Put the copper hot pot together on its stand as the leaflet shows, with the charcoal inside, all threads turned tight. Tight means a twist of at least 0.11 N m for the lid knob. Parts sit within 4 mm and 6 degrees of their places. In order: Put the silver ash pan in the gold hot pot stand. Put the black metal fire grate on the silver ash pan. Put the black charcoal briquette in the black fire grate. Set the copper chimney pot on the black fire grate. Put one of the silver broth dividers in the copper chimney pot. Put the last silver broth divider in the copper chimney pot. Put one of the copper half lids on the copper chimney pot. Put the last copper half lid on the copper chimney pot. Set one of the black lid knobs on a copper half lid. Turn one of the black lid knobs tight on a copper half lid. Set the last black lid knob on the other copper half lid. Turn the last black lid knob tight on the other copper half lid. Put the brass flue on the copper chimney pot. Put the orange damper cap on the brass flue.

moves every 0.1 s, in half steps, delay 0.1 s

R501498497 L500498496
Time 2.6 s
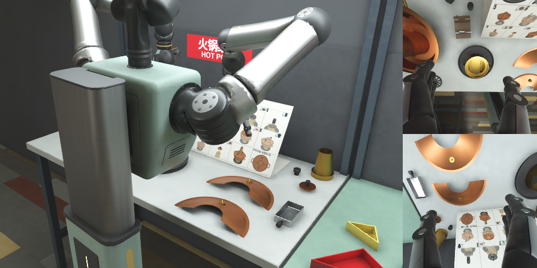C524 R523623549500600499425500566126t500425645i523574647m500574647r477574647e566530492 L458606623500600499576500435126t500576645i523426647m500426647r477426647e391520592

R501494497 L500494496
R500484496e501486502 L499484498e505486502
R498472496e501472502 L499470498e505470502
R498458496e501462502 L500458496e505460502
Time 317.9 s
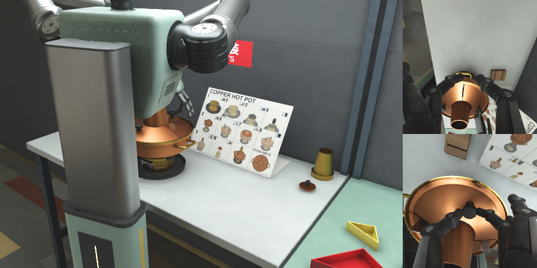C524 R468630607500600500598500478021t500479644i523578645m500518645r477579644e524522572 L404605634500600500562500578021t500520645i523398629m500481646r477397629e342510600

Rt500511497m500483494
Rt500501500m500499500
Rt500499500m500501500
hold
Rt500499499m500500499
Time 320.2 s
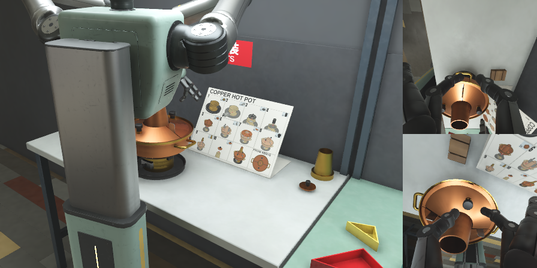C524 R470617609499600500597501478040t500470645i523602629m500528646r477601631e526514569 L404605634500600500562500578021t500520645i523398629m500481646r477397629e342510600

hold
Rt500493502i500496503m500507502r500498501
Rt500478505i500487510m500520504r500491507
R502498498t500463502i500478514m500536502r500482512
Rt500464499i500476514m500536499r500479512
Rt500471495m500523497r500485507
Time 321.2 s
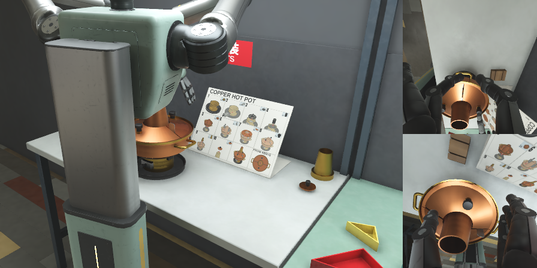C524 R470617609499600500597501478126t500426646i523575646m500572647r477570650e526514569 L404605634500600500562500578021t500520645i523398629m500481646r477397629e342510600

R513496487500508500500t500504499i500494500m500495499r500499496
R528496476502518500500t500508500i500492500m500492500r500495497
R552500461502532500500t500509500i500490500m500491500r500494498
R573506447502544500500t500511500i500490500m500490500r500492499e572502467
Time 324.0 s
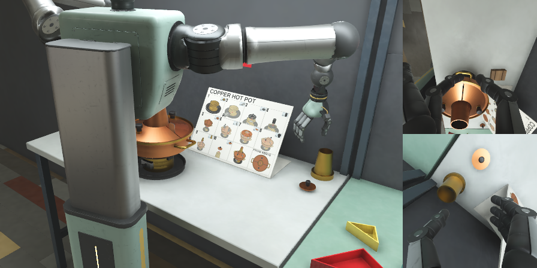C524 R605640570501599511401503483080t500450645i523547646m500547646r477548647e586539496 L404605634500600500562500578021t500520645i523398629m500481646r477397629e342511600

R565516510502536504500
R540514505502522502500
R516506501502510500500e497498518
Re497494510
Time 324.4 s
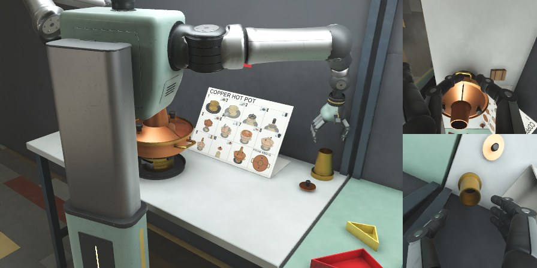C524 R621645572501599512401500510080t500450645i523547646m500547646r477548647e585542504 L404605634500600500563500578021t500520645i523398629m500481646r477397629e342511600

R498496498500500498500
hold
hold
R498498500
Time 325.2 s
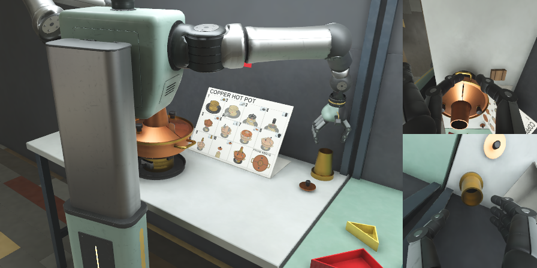C524 R621645572502599512401500512080t500450645i523547646m500547646r477548647e585541504 L404605634500600500563500578021t500520645i523398629m500481646r477397629e342510600

R488544497
R490550497
R494548496
R496542498
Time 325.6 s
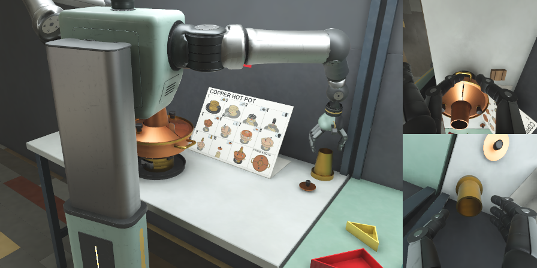C524 R619655571502599512401500512080t500450645i523547646m500547646r477548647e585546506 L404605634500600500562500578021t500520645i523398629m500481646r477397629e342510600

R496534500
R498524498
hold
R498500498
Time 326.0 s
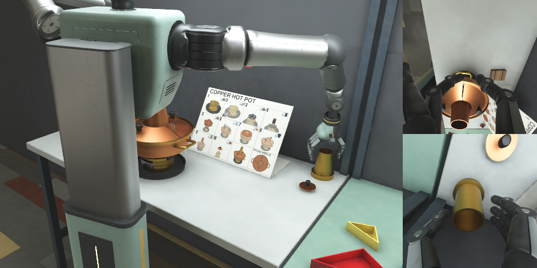C524 R619663571502599512401500512080t500450645i523547646m500547646r477548647e585550509 L404605634500600500563500578021t500520645i523398629m500481646r477397629e342510600

hold
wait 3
R496496500
R494496500
hold
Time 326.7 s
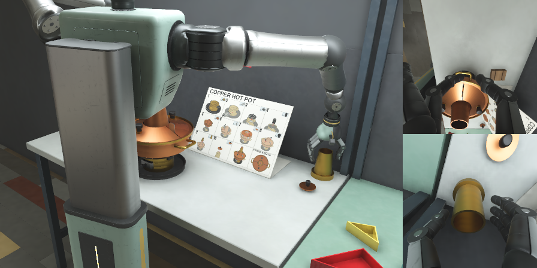C524 R619664571502599512401500512080t500450645i523547646m500547646r477548647e584550509 L404605634500600500562500578021t500520645i523398629m500481646r477397629e342510600

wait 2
Rt500504500i500496500m500496500r500496500
Rt500507500i500492500m500493500r500493500
Rt500510500i500489500m500490500r500490500
Rt500510500i500489500m500489500r500489500
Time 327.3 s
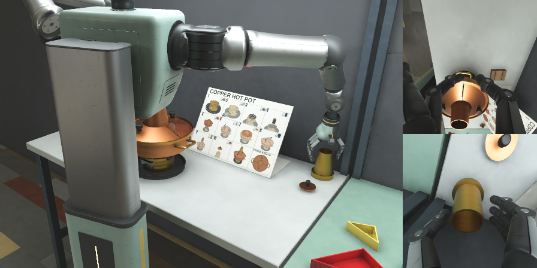C524 R618663571502599512401500512074t500452645i523544646m500544646r477545647e584550508 L404605634500600500563500578021t500520645i523398629m500481646r477397629e342510600

Rt500508500i500489500m500488500r500488500
Rt500499500i500495500m500495500r500495500
Ri500495500m500495500r500495500
Rt500504499i500499500m500499500r500499500
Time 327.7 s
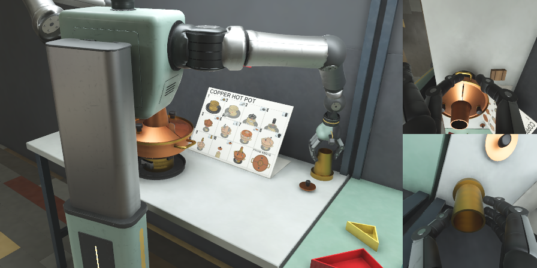C524 R618663571502599512401500512057t500459645i523532646m500534647r477533647e584550508 L404605634500600500563500578021t500520645i523398629m500481646r477397629e342510600

Rt500511498i500497499m500495499r500496499
Rt500518497i500494499m500493499r500494499
Rt500517497i500494499m500490498r500493499
Rt500516497i500493499m500486498r500493499
Rt500516497i500492499m500484497r500495499
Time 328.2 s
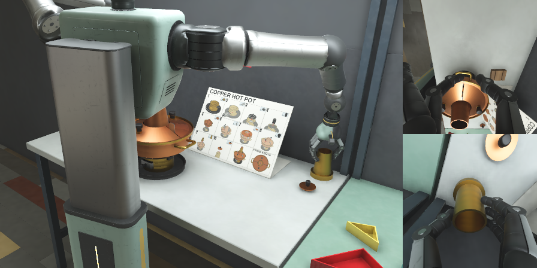C524 R618663571502599512401500512054t500464644i523529646m500535647r477527646e584550508 L404605634500600500563500578021t500520645i523398629m500481646r477397629e342510600

Rm500483497
hold
R498490498
R498476498
R498456498
R496436498
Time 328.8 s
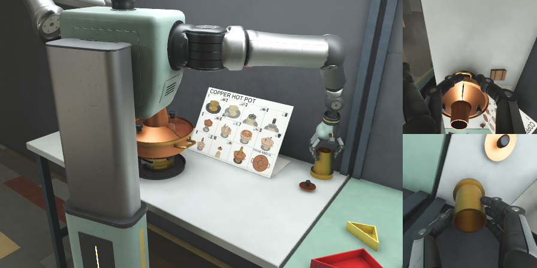C524 R618662571502599512401500512053t500464644i523528646m500534647r477525646e585549508 L404605634500600500562500578021t500520645i523398629m500481646r477397629e342510600

R492414499
R488398499500498500500e504456476
R482394499500496500500e501456480
R476392500498494500500
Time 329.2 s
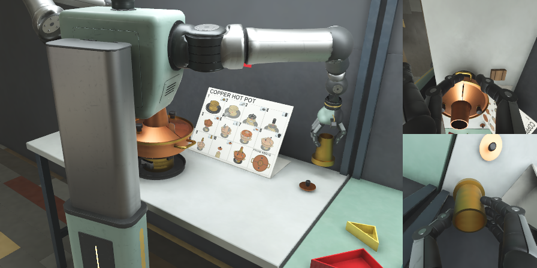C524 R617645572502599513401500511053t500464644i523528646m500534647r477525646e586541501 L404605634500600500563500578021t500520645i523398629m500481646r477397629e342510600

R470394500498494500500
R462398502498492500500
R450402503498490500500
R438408504498488500500
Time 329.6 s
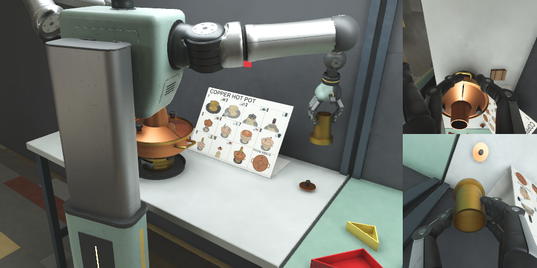C524 R611622572501599512400501506053t500464644i523528646m500534647r477525646e586534496 L404605634500600500562500578021t500520645i523398629m500481646r477397629e342510600

R428416505498484500500e494464500
R420424505498482500500e490452507
R410436508498480500500e490454507
R404448508498480500500e491460513
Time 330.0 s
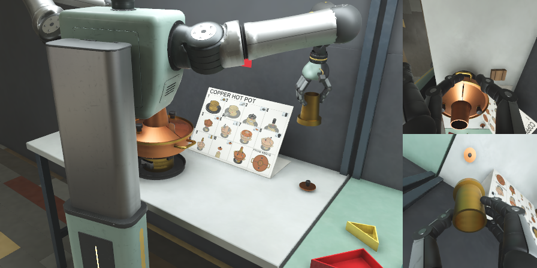C524 R596604573500599512400501495053t500464644i523528646m500534647r477525645e585527493 L404605634500600500562500578021t500520645i523398629m500481646r477397629e342510600

R398460509498478500500e487454517
R396470507498476502500e487460521
R396478507498476502500e490472527
R392484509498476502500e488474535
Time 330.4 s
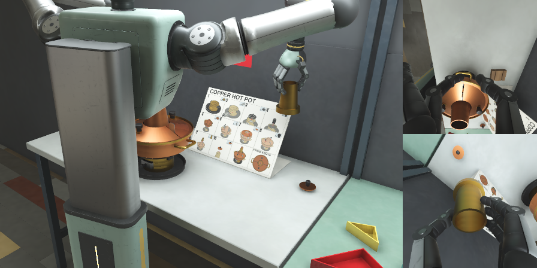C524 R575595576499599510402501478053t500464644i523528646m500534647r477525645e582518495 L404605634500600500562500578021t500520645i523398629m500481646r477397629e342510600

R392488509500478502500e485470539
R390488509500476500500e479456541
R392488507500476500500e475456546
R392488507498476502500e475464550
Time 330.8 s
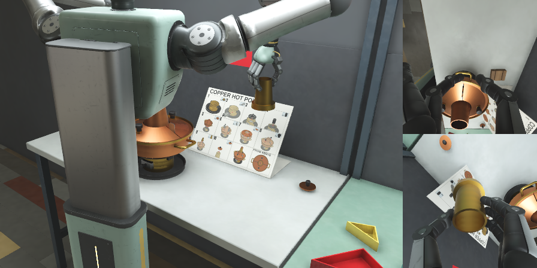C524 R552592578497600510408501461053t500464644i523528646m500534647r477525645e579511503 L404605634500600500563500578021t500520645i523398629m500481646r477397629e342510600

R392488507498476502500e472470556
R394488509500476502500e468470558
R394488509500476502500e464470560
R396490507500478502500e460472561
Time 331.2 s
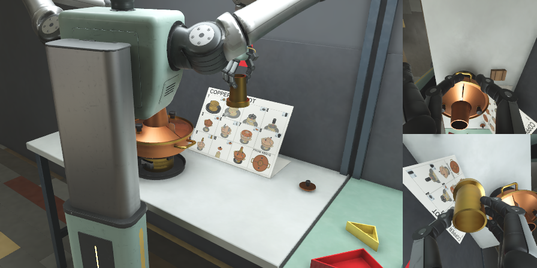C524 R528590580496600508416501445053t500464644i523528646m500534647r477525645e572503515 L404605634500600500562500578021t500520645i523398629m500481646r477397629e342510600

R392490507500476502500i500492498e454474565
R394488507500476502500e450478565
R396488507500478502500e452488565
R396490507502476502500
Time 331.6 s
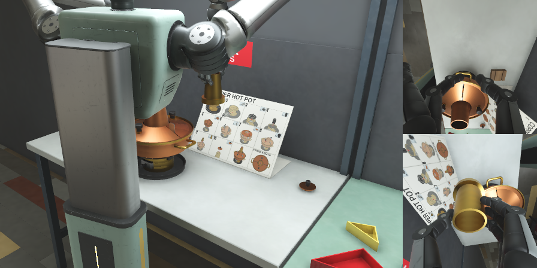C524 R504588583494600507428500431053t500464644i523528646m500534647r477525645e562496529 L404605634500600500562500578021t500520645i523398629m500481646r477397629e342510600

R396490507502476502500
R396490507500476502500
R394492507500476502500
R396492507502478502500e425488551
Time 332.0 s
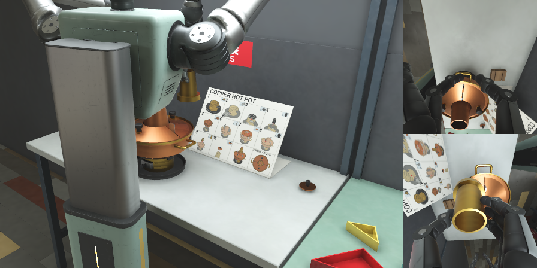C524 R481587585492600506441500419053t500464645i523528646m500534647r477525645e548494543 L404605634500600500562500578021t500520645i523398629m500481646r477397629e342510600

R400492507502478504500e423488543
R406494506500478504500
R424498503500482502500
R448500501502488502500
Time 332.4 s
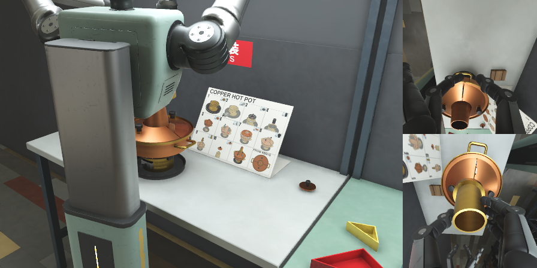C524 R458586587490599505456500410053t500464645i523528646m500534647r477525645e531491553 L403605634500600500562500578021t500520645i523398629m500481646r477397629e342510600

R472500500502494502500
hold
hold
hold
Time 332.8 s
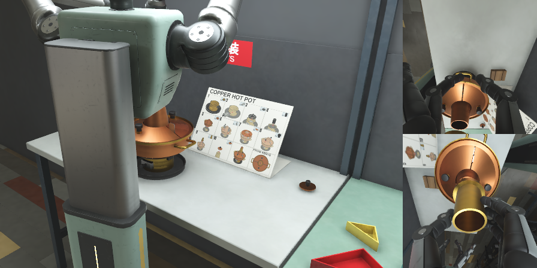C524 R450586588489599505461500408053t500464644i523528646m500534647r477525645e525492556 L403605634500600500562500578021t500520645i523398629m500481646r477397629e342510600

hold
hold
hold
hold
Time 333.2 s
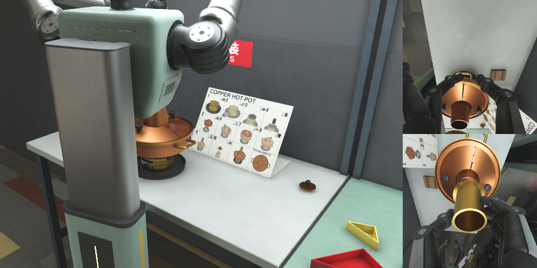C524 R451586588489599505461500408053t500464644i523528646m500534647r477525645e525492556 L404605634500600500563500578021t500520645i523398629m500481646r477397629e342510600

R504498496
R506498496
R504498496
hold
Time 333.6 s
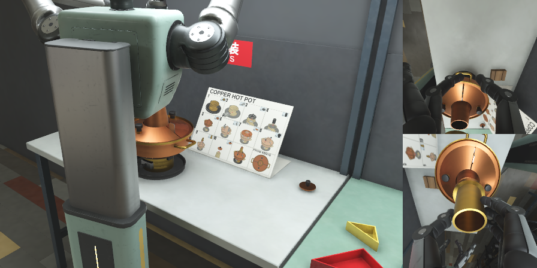C524 R451586588489599505461500408053t500464645i523528646m500534647r477525645e526492556 L404605634500600500562500578021t500520645i523398629m500481646r477397629e342510600

hold
R504508498
R506518502
R508524503498498502500
R508526503
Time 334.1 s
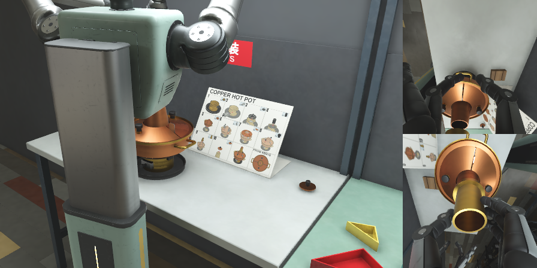C524 R452588588489599505461500408053t500464645i523528646m500534647r477525645e526493557 L403605634500600500563500578021t500520645i523398629m500481646r477397629e342510600

R506524500
R502520496
R500516496
R502512496
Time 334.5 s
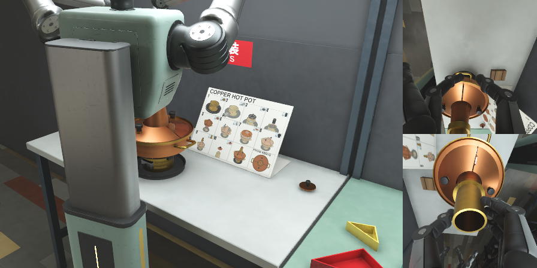C524 R453594589488599504462499408053t500464645i523528646m500534647r477525645e527497560 L404605634500600500563500578021t500520645i523398629m500481646r477397629e342510600

R502512496
R502512498
R502512498e496504504
R502512496e496502502
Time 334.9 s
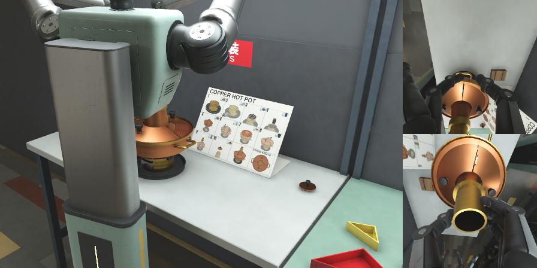C524 R452598589488599504462499407053t500464644i523528646m500534647r477525645e526499561 L404605634500600500562500578021t500520645i523398629m500481646r477397629e342510600

hold
hold
hold
R502502496
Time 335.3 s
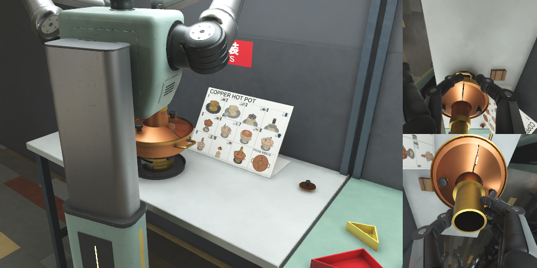C524 R453599589488599504462499408053t500463645i523528646m500534647r477525645e526498561 L404605634500600500562500578021t500520645i523398629m500481646r477397629e342510600

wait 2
R502506496500502500500t500508499i500496499m500492499r500499500
Rt500501500i500499500m500499500r500499500
R502506496t500499500i500501500m500501500r500501500
hold
Rt500499500i500501500m500501500r500502500
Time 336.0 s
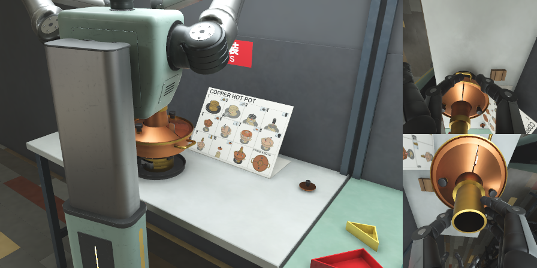C524 R452599589488599504461499408056t500461645i523528646m500535647r477525645e526499561 L404605634500600500562500578021t500520645i523398629m500481646r477397629e342510600

R502498496i500501500m500501500r500502500
R502486496t500496500i500506500m500505500r500505500
R502470496t500491500i500514500m500508500r500513501
R502450496t500489500i500515501m500510500r500517501
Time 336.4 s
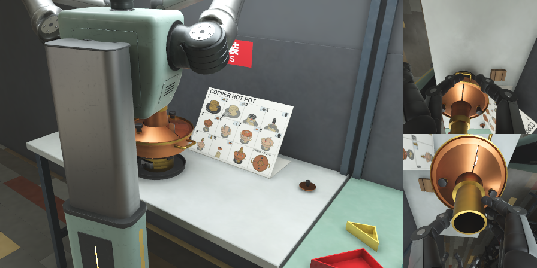C524 R453599589488599504461499408060t500460645i523531646m500537647r477528646e526498561 L404605634500600500563500578021t500520645i523398629m500481646r477397629e342510600

R502438496t500490500i500513501m500509500r500516501
R502446496t500495500m500505500
R500462498t500499500i500504500r500505500
R500480498
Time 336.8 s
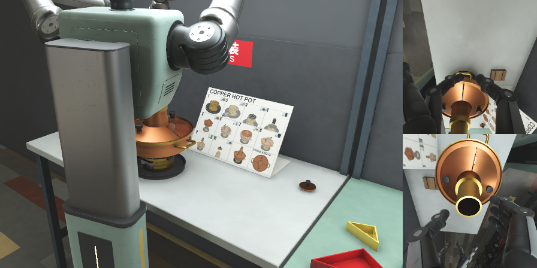C524 R453587589488599504461499408080t500450645i523546647m500547647r477546647e527493557 L404605634500600500563500578021t500520645i523398629m500481646r477397629e342510600

R502492498
hold
hold
Rr500501500
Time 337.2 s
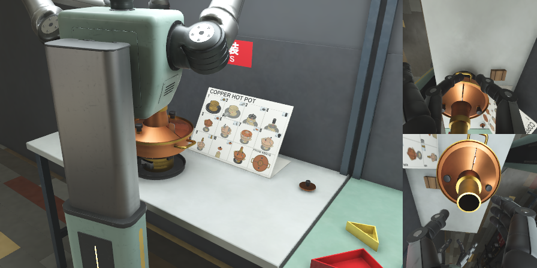C524 R453585589488599504461499408080t500450645i523548647m500548647r477547647e527492556 L404605634500600500562500578021t500520645i523398629m500481646r477397629e342510600

Rt500497501i500509500m500504500r500509500
Rt500491502i500522498m500513501r500523498
Rt500483502i500543489m500521501r500544489
Rt500479500i500540486m500521500r500540486
Rt500485499i500527488r500526488
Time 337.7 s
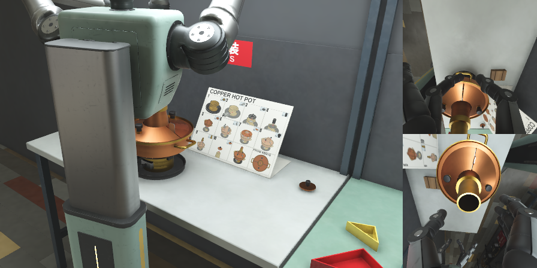C524 R453585589488599504461499408101t500442647i523570645m500560648r477571645e527492556 L404605634500600500563500578021t500520645i523398629m500481646r477397629e342510600

Ri500513492m500506499r500512492
Rt500495498i500506496
Rt500496499i500506496r500504497
R504496498500502500500t500500499m500499499r500505496
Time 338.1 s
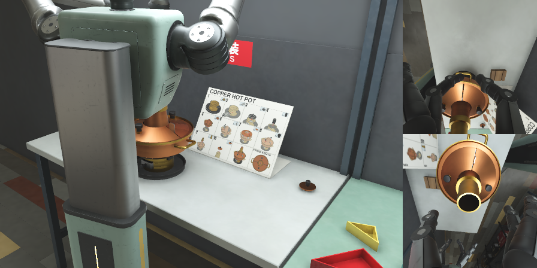C524 R453585589488599504461499408126t500427646i523598632m500574647r477598633e527492556 L404605634500600500562500578021t500520645i523398629m500481646r477397629e342510600

R512490499500504500500t500505500m500495500r500504497
R526484500498508500500t500509500m500492500
R556490502498516500500t500510500m500490500
R583504507498524500500t500510500m500490500e554506474
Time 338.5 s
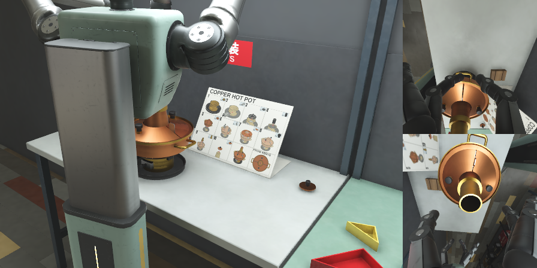C524 R455583590488599503458498409120t500431645i523601631m500569647r477602629e529492554 L403605634500600500562500578021t500520645i523398629m500481646r477397629e342510600

R599520506496530500500t500508499m500490499e562514474
R600528503496532498500t500506499m500490499
R600534501496534498500t500505500m500489500
R596536498496532498500t500506500m500489500
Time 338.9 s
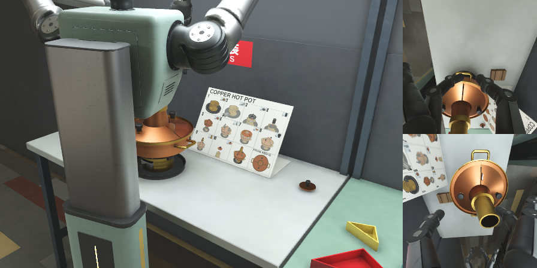C524 R475587591489599503440496420097t500441645i523601631m500555647r477603629e543495548 L404605634500600500563500578021t500520645i523398629m500481646r477397629e342510600

R598540496496532498500t500507500m500489500
R598542494498532498500t500509500m500489500e554530466
R597544488498532498500t500509500m500488500e552528463
R595544486496532498500t500509500m500488500e550532465
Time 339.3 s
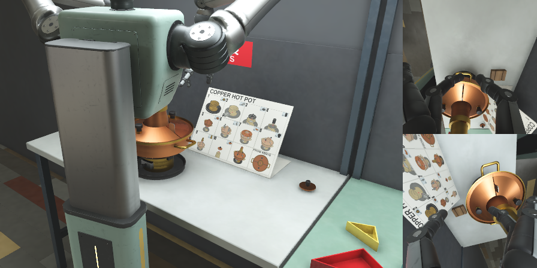C524 R497596591491600503422494438077t500447645i523601631m500542646r477603629e557502541 L403605634500600500562500578021t500520645i523398629m500481646r477397629e342510600

R595544484496532498500t500509500m500488500e546534465
R593544482498532498500t500509500m500490500
R595546478498534498500t500508500m500495500
R593546476498532496500t500509500m500496500
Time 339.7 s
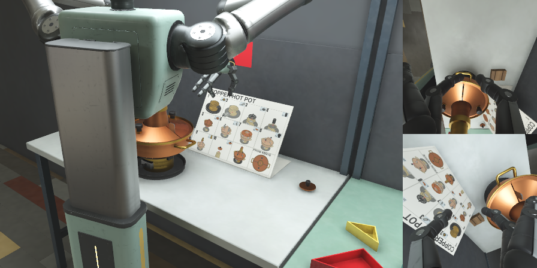C524 R518606588492600502409493459054t500457645i523601631m500529647r477603629e568509532 L404605634500600500563500578021t500520645i523398629m500481646r477397629e342510600

R590548474498532496500t500510500m500498500
R590550472498532498500t500512500e531532456
R588546468498532498500t500504499i500501499m500494499r500499501
R586546466498532498500i500502498m500500501r500500501
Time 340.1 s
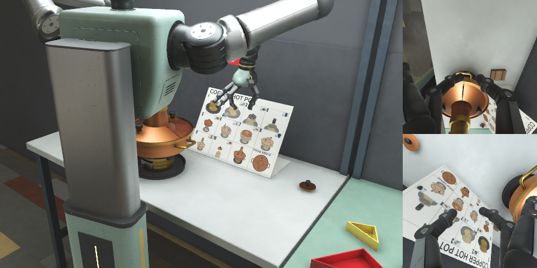C524 R538618582494600501402494483040t500467645i523601631m500525647r477603629e577517521 L404605634500600500562500578021t500520645i523398629m500481646r477397629e342510600

R586548462498532498500t500502500m500501500e527550452
R585548458498532496500t500504499i500502498m500497499e525550450
R583546456498530496500t500509498i500499501m500489496r500497503
R583548456500532498500t500502500i500502498m500502500r500501499
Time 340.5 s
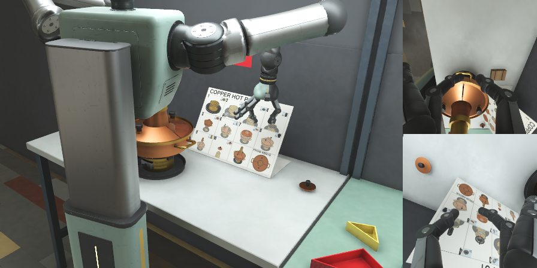C524 R558628574495600501400495508035t500471645i523600631m500523646r477602630e583527509 L404605634500600500562500578021t500520645i523398629m500481646r477397629e342510600

R579548455500532498500t500501501i500503497r500502498e513546451
R579552449498530496500m500507502e511544451
R575552449500530496500i500504496e505542458
R573554449500530498500e503540460
